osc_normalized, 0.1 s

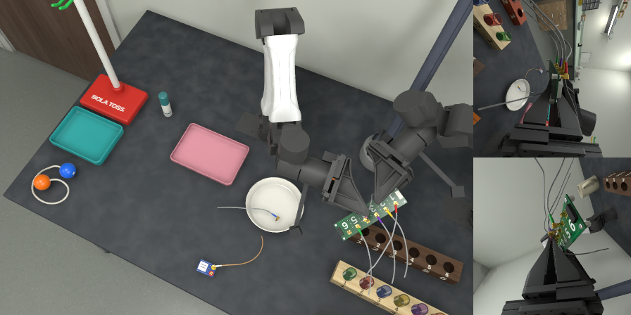R 278 -16 244, -6 100 5, -32 3 -95, 3. L 236 8 241, 85 -38 -38, 23 -38 90, 4. Camera 625 -123 1048, -39 -20 -90, -44 90 -1

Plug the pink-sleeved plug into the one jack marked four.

[0.000, 0.000, 0.000, 0.000, 0.000, 0.000, 1.00, 0.000, 0.000, 0.000, 0.000, 0.000, 0.000, 1.00]
